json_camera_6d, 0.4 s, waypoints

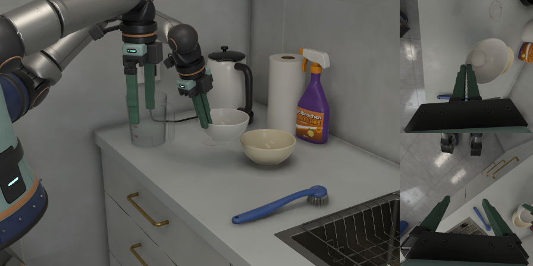R -112 -45 1089, 1 93 36, 25 -35 90, 80. L 16 -27 1372, 23 81 54, 66 -54 53, 3. Camera 1425, -1 -93 -36
{"right": {"position": [-0.112, -0.045, 1.089], "rotation": [-0.969, -0.082, 0.231, 0.245, -0.354, 0.903], "gripper": 0.080}, "left": {"position": [0.016, -0.027, 1.372], "rotation": [-0.716, -0.232, 0.658, 0.658, -0.539, 0.526], "gripper": 0.003}}

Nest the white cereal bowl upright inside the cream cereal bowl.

{"right": {"position": [-0.112, -0.045, 1.089], "rotation": [-0.969, -0.083, 0.231, 0.245, -0.354, 0.902], "gripper": 0.080}, "left": {"position": [0.134, -0.036, 1.420], "rotation": [-0.717, -0.216, 0.663, 0.646, -0.563, 0.515], "gripper": 0.000}}
